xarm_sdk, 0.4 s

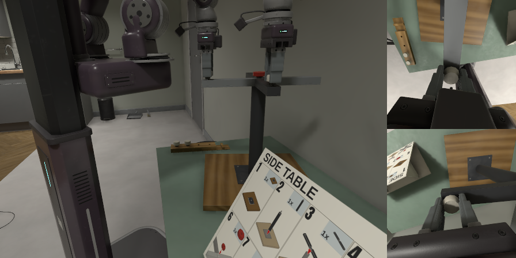R 272 -433 402, 0 1 -100, 67 74 0, 31. L 279 -194 402, 0 -1 -100, -80 -59 0, 31. Base. Camera -306 -755 478, 64 70 -32, 73 -68 -4
right.set_servo_cartesian([271.9, -433.3, 401.6, 179.8, -0.4, 137.7])
right.set_gripper_position(277)
left.set_servo_cartesian([279.0, -193.9, 402.4, 179.9, -0.3, -53.6])
left.set_gripper_position(278)
base.move(0.0, 0.0, 0.0)

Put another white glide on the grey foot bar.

right.set_servo_cartesian([271.9, -432.9, 400.6, 180.2, 0.0, 81.0])
right.set_gripper_position(233)
left.set_servo_cartesian([277.6, -193.8, 400.6, 180.3, -0.1, -109.8])
left.set_gripper_position(236)
base.move(0.0, -0.3, 0.0)
